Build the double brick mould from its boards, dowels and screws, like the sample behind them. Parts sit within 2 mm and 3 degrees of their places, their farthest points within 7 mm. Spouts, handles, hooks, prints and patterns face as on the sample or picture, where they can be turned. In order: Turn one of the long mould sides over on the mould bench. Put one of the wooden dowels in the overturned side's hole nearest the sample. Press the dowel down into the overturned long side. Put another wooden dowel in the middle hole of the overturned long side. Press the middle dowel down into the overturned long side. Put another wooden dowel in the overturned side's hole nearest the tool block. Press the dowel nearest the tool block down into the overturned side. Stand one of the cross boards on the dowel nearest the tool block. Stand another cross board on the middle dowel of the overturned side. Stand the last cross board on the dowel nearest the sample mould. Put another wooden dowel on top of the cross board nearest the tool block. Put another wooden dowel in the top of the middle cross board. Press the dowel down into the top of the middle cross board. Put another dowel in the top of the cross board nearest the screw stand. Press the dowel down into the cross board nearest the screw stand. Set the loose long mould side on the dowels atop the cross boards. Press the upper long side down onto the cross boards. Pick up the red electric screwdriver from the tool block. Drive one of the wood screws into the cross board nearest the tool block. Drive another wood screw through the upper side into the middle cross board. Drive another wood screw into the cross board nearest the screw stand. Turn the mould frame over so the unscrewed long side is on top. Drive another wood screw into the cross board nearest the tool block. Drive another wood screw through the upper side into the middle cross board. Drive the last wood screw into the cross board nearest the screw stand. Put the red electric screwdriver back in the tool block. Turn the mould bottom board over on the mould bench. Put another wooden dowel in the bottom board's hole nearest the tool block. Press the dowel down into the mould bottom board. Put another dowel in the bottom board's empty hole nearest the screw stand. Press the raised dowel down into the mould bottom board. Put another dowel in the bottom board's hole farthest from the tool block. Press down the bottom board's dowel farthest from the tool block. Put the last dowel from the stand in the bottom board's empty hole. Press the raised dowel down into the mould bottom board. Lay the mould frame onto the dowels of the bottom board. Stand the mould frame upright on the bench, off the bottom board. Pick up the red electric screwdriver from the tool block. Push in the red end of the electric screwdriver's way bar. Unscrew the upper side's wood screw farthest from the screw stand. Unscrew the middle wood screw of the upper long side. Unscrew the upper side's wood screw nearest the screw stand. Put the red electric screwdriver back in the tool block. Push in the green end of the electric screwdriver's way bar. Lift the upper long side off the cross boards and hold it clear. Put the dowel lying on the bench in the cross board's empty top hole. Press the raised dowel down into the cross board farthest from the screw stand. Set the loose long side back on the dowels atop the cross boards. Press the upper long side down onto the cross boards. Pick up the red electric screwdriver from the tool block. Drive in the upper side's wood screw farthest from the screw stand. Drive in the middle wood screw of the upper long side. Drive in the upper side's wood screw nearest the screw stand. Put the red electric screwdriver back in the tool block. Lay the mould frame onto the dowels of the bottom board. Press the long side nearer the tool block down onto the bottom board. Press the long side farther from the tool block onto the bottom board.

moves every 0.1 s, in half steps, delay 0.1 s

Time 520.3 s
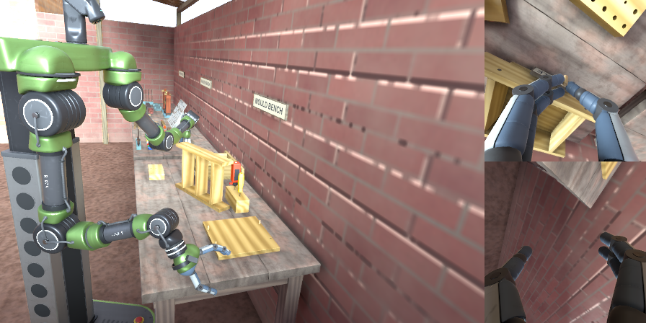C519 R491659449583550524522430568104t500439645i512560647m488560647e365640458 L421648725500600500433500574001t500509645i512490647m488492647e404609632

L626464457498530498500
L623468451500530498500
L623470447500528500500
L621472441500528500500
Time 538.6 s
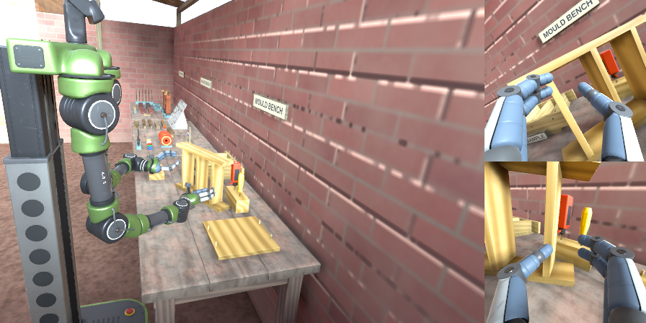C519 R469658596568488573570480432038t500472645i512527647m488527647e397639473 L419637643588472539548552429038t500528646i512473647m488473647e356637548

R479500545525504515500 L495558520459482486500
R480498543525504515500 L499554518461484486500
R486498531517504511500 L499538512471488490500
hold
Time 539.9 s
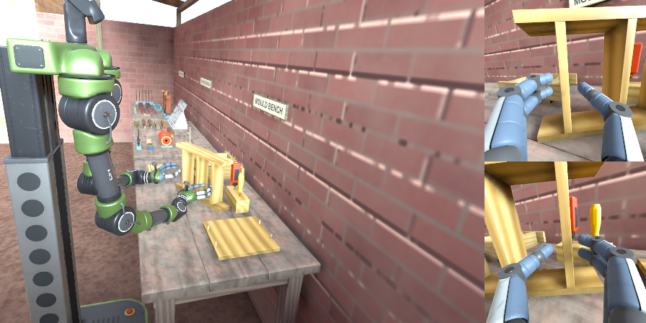C519 R466658605571484568569499428038t500472645i512527647m488527647e400638482 L420654650574481564566509426038t500528646i512473647m488473647e353636547

hold
L500504500
hold
hold
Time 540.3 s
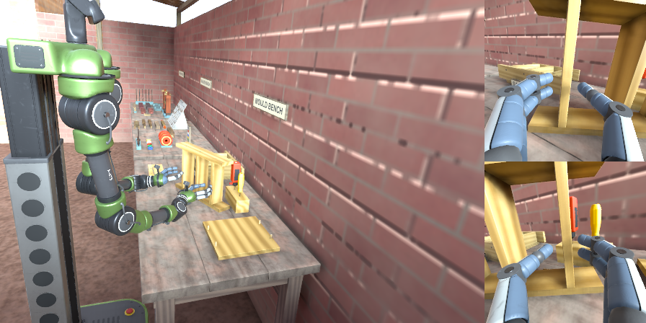C519 R466658605571484568569499428038t500472645i512527647m488527647e400638482 L422658652571483568569500428038t500528646i512473647m488473647e353637548

R517494511502498500500t500503500i500497500m500497500 L517492511t500499500i500501500
R534488526t500508498i500494498m500494498 L533486524t500493498i500505499m500505499
R544486537502498500500t500503500i500497500m500497500 L544484535t500497500i500503500m500503500
R544486539t500509497i500493498m500493498 L544486537500498502500t500491497i500507498m500507498
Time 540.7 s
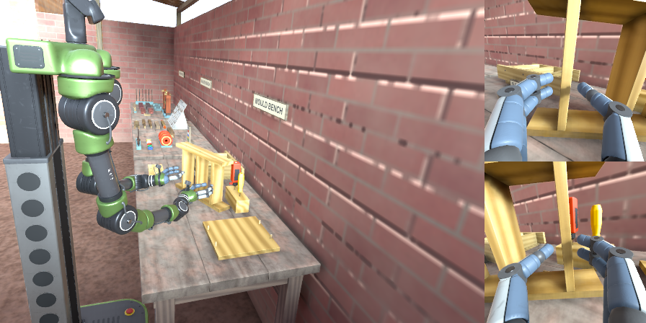C519 R468657607571483568569500428033t500475645i512525646m488525646e402638485 L424657653571483568569500428036t500527646i512474647m488474647e352637550

R536488536t500498501i500501501m500501501 L538488534t500501500i500500501m500500501
R530490528 L530490526i500499500
R517494515 L517492515500500500500m500498501
R508496506 L506496506t500502501
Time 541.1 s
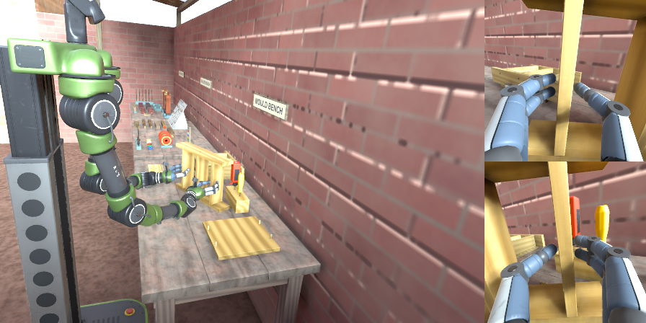C519 R476655615571483569570500428029t500476645i512523646m488523646e408635494 L432655660571483569570500428030t500524645i512477647m488476647e353639557

hold
hold
hold
Rt500505500i500495500m500495500 Lt500495500i500505500m500505500
hold
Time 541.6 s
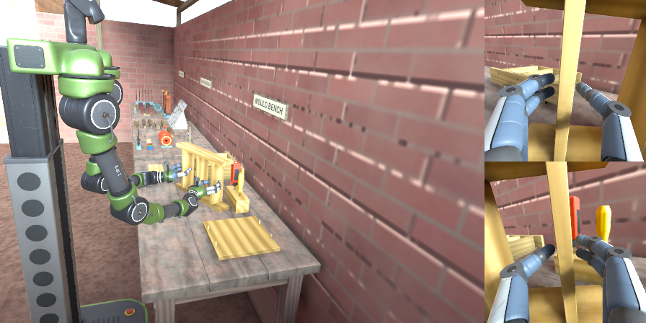C519 R476655615571483569570500428031t500475645i512524647m488523647e408634494 L432655661571484568569500428032t500525645i512476646m488476647e353639557

Rt500505500i500495500m500495500 Lt500495500m500505500
Rt500505500i500495500m500495500 Lt500495500i500505500m500505500
Rt500505500i500495500m500495500 Lt500495500i500505500m500505500
Rt500505500i500495500m500495500 Lt500495500i500505500m500505500
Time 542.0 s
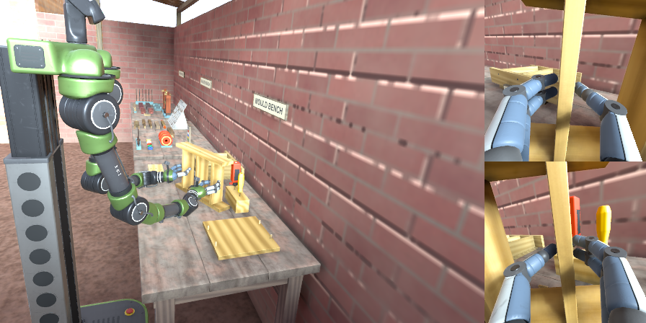C519 R476655615571483569570500428019t500482645i512518647m488518647e408634494 L432655661571484568569500428020t500519645i512482647m488482647e353639558

Rt500505500i500498500m500499500 Lt500495500i500505500m500505500
Rt500505498i500495498m500495498 Lt500495498i500504498m500505498
Rt500518492i500485494m500485494 Lt500482491i500514494m500515493
Rt500528483i500476488m500475488 L500498496t500471483i500523489m500524488
Rt500531481i500473487m500473487 Lt500469481i500525488m500526487
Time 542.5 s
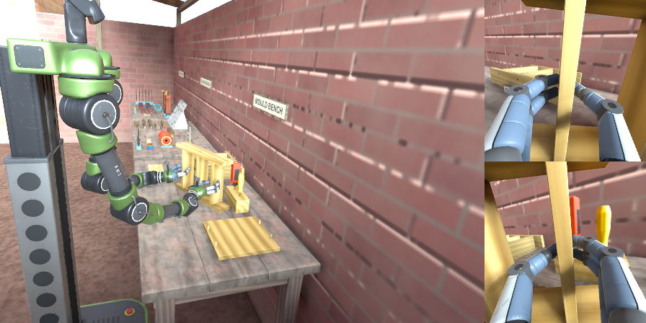C519 R476655615571483569570500428012t500486645i512515646m488515646e408634494 L432655661571483569569500428012t500514645i512485646m488485646e353639558

Rm500473487 Li500525488m500526487
R498500496 L500498496
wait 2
R498478496500500502500 L500476496500502500500
R496456496498500504500 L500454496498502502500
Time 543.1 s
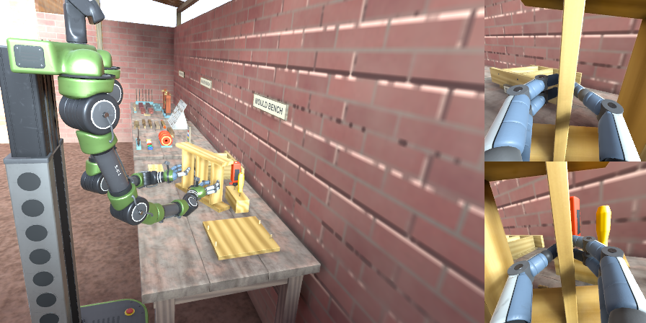C519 R476655615571483569570500428011t500487644i512515646m488515646e408634494 L432655661571483569570500428012t500514644i512485646m488485646e353639557

R493432490494502508500 L500424492494504508500
R489416485491502515500 L497410488491506517500
R487414477489504521500 L499404482487506521500
R488416473487506523500 L501408482487508523500
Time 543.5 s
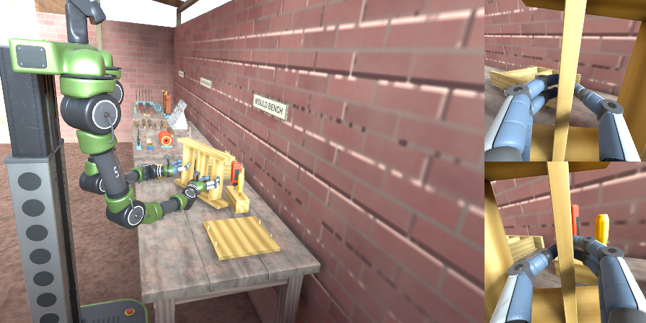C519 R476647614572490568569501427011t500487644i512515646m488515646e405636489 L433646660573490568569501427012t500513644i512485646m488485646e352638554

R492424472487506523500 L505416482487508523500
R494428472485506523500 L507422480485508523500
R496430466484506527500 L513420475484508527500
R498428458482508531500 L516418469482510531500
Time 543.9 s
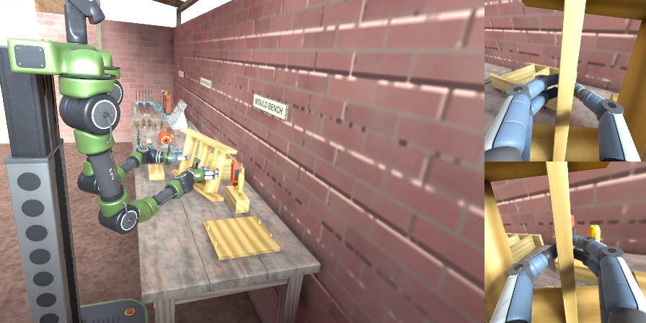C519 R474636610575506566566505425011t500487644i512515646m488515646e402638484 L433633658575506565565504424012t500513644i512485646m488485646e351638553

R501430450478510535500 L522418463480510535500
R505436442476512537500 L526426456476510537500
R510446433476512539500 L533438448476510537500
R516456425476510539500 L539450442476512537500
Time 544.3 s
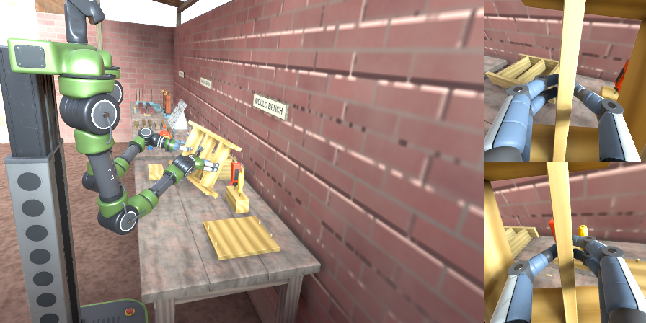C519 R475625602575529560561508421011t500487644i512515646m488515646e402638484 L437621652575530559560508421012t500513644i512485646m488485646e353639561

R519468417476510539500 L542464433476512537500
R523478409476510537500 L546476425476512539500
R528492398476510537500 L551490415476510539500
R532502390476510539500 L557502405476510539500
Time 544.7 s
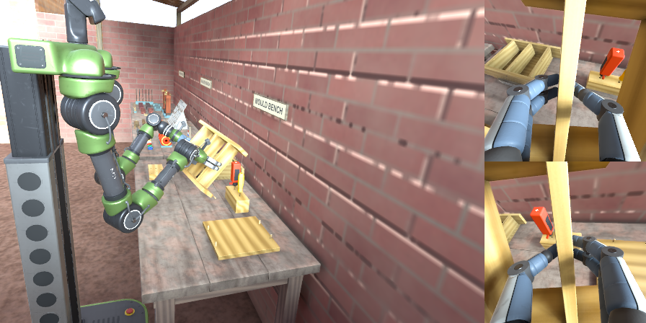C519 R478621588568555549553509416011t500487644i512515646m488515646e406637486 L444615642568555549553509416012t500514644i512485646m488485646e360640575

R535516382476510537500 L560518396476510537500
R539524378478510537500 L560530390478510535500t500471483i500526487m500527486
R539532376480508533500 L560538388480510531500
R539536378482508531500 L557544386480510529500
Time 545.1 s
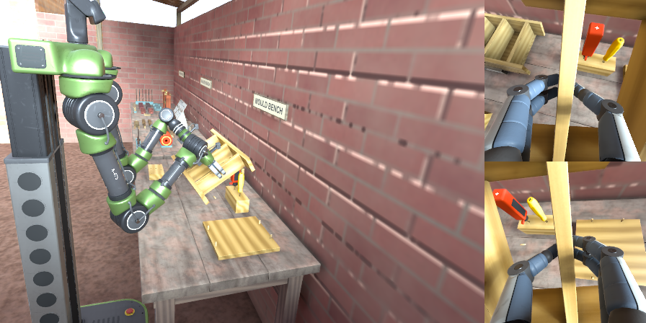C519 R484625569555575536546509412011t500487644i512515646m488515646e411636485 L454619625555576536546509412012t500514644i512485646m488485646e370638582

R537540378482506529500 L555548387482510527500
R537544380484506527500 L552550389483508525500
R537546382485506525500 L552552389483508523500
R537548384485506523500 L550556389483506521500
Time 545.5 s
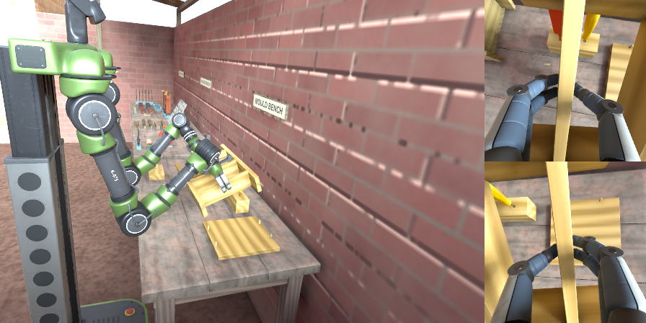C519 R490633548542587525541507409011t500487644i512515646m488515646e415636481 L465629605541588525541507409012t500514644i512485646m488485646e377637581

R537550386487504521500 L548558389485506521500
R537550386487504521500 L546558391487506519500
R536552388487504521500 L546558391487506519500
R536552388487504519500t500529483i500473486m500472486 L546560391487506517500
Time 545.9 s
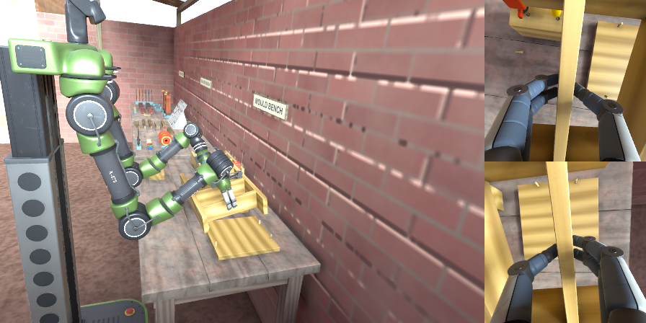C519 R497642528530594516537504407011t500487644i512515646m488515646e417636476 L473640586529594516537505407012t500514644i512485646m488485646e382637577

R536554390489504519500 L544560393487506517500
R534554394491504517500 L540560397487504515500
R527556416493502512500 L531562416491504511500
R517560441494502508500 L521562441492502506500
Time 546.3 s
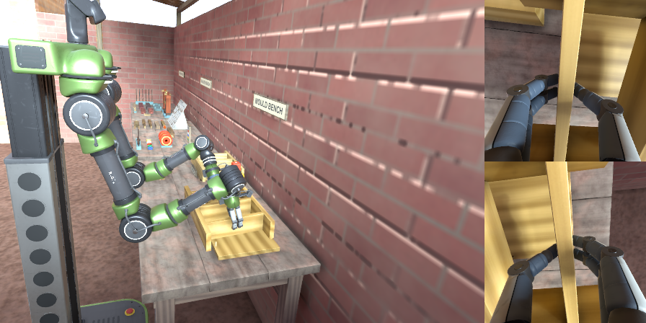C519 R503653508520598509534502406011t500487644i512515646m488515646e421635472 L481652568519598509534502406012t500514644i512485646m488485646e387635574

R506544470 L508546469
hold
hold
L496494500
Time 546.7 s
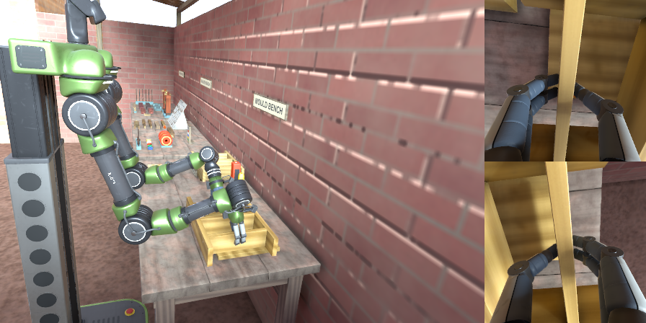C519 R506662500516599506533501405011t500487644i512515646m488515646e421635470 L485661560515599506533501406012t500514644i512485646m488485646e388635572

hold
R500494502 L500494502500502500500
R515496517500500500500 L515496515
R532496536 L534498534498502500500
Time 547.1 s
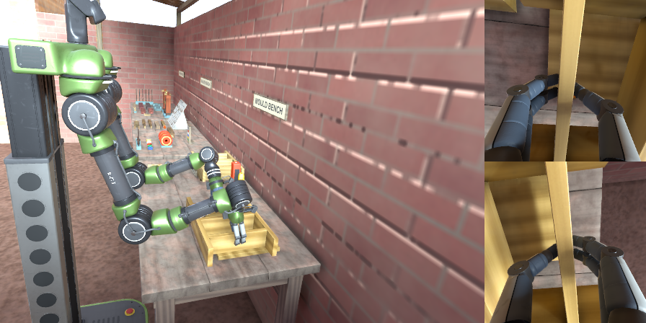C519 R507662501516599506533501406011t500487644i512515646m488515646e422635471 L485662561516599506532501405012t500514644i512485646m488485646e389635572

R547498553498500500500 L549500551
R556498561 L558500559
R551500557 L553502555498500498500
R543500548 L545504545
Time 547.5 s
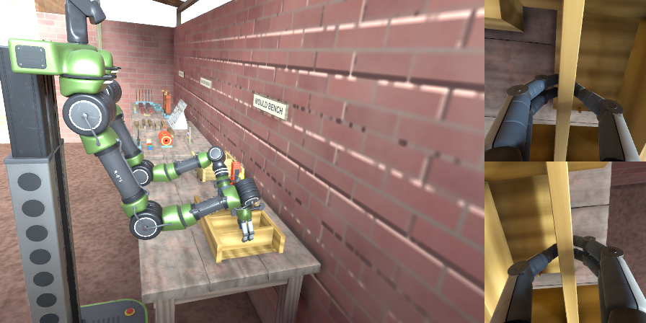C519 R515663509515599505533500406011t500487644i512515646m488515646e429632473 L494663569515599506532500405012t500514644i512485646m488485646e395632574

R524506533 L526510531498500498500t500472484
R511512517 L513514515
R500514508 L502514506
R498510502 L498510500
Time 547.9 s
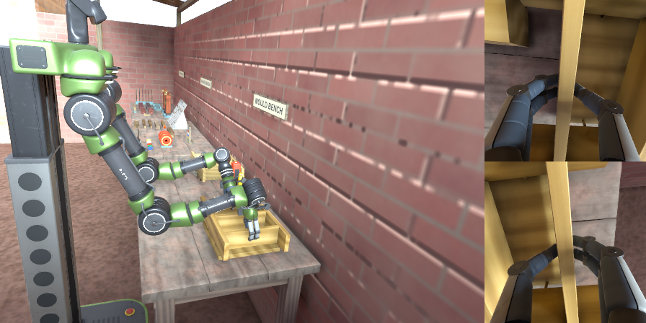C519 R520666514515599505533499405011t500487644i512515646m488515646e434630476 L499666574515599505532500405012t500514644i512485646m488485646e400630577

R496508502 L498508498
R496506502 L498506498
R496508502 L498508498
R496510502500500500500 L496510498
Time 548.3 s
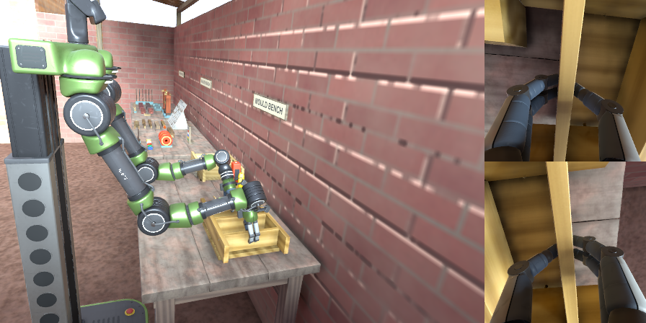C519 R520668514516599505533499405011t500487644i512515646m488515646e434630476 L499668574516599505532500405012t500514644i512485646m488485646e400630577

R496514502 L496514498
R496516502 L498516498
R496518502 L498518498
R496520502 L498518498
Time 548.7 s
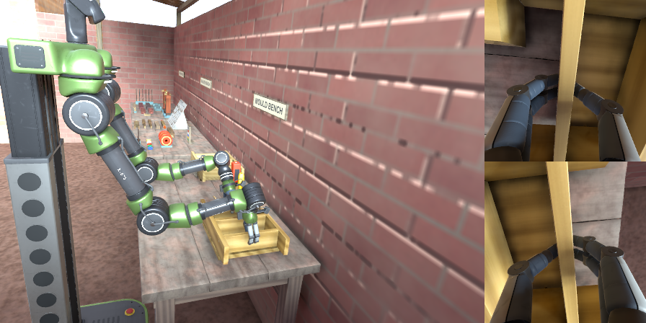C519 R520670514516599505533499405011t500487644i512515646m488515646e433630476 L499670574516599505532499405012t500514644i512485646m488485646e399630577

L498516498
Rt500528484
R496506502 L498506498
R496502502 L498502498
R496500502 L498500498
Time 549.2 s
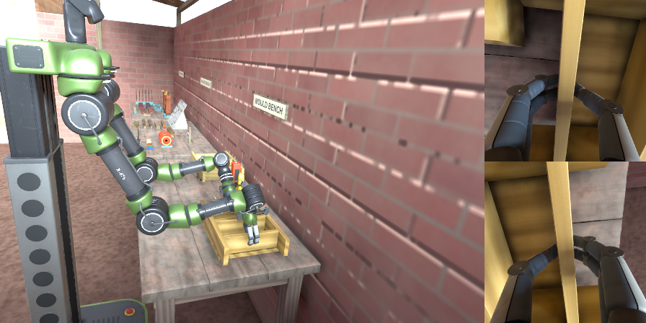C519 R520671514516599505533499405011t500487644i512515646m488515646e433630476 L499671574516599505532499405012t500514644i512485646m488485646e400630577

hold
hold
R498496500 L496496498
R498494500 L498490496
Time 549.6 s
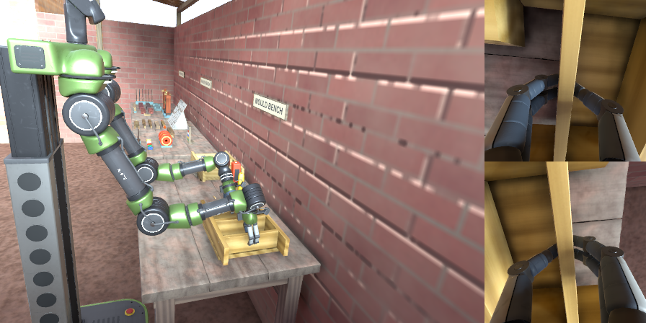C519 R520670514516599504533499405011t500487644i512515646m488515646e433630476 L499671574516599505532500405012t500514644i512485646m488485646e399630577

R498490500 L498488496
R498486500 L498484496
R498482500 L498478496
R496476500 L496474496
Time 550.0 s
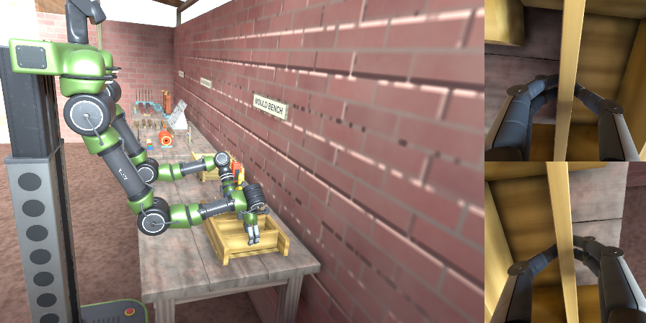C519 R520670514515599504533499405011t500487644i512515646m488515646e433630476 L499670574515599505532500405012t500514644i512485646m488485646e399630577

R496474500 L496474496
R496474502 L496474498
R496478502 L496478498
R496480502 L498480498
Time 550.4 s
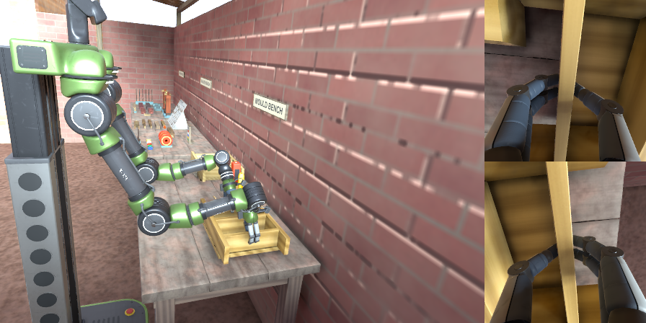C519 R520668514515599504533499405011t500487644i512515646m488515646e434630476 L499668573515599505532500405012t500514644i512485646m488485646e400630577

L498484498
hold
hold
hold
